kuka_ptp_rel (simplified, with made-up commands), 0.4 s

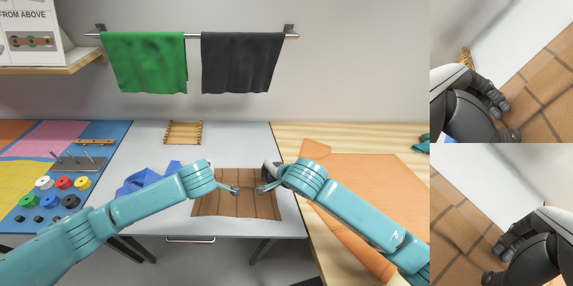R joints 37 37 -44 123 16 -88 53, 485 -176 793, 1 0 -100, 100 -1 1, 25, tips 15 27 125, 21 67 126, 4 67 125. L joints 51 14 -64 110 8 -97 66, 486 21 793, 2 0 -100, -100 1 -2, 25, tips 15 -27 124, 21 -67 125, 4 -67 125. Torso joints 233. Base. Head 0 45. Camera 180 0 1290, 71 0 -71, 0 -100 0

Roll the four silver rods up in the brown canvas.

R: PTP_REL {A1 1.35, A2 -1.14, A3 0.07, A4 -3.46, A5 0.49, A6 1.59, A7 -1.27}
R: GRIP(24.6)
L: PTP_REL {A1 0.92, A2 -0.62, A3 1.00, A4 -3.57, A5 1.14, A6 2.28, A7 -1.32}
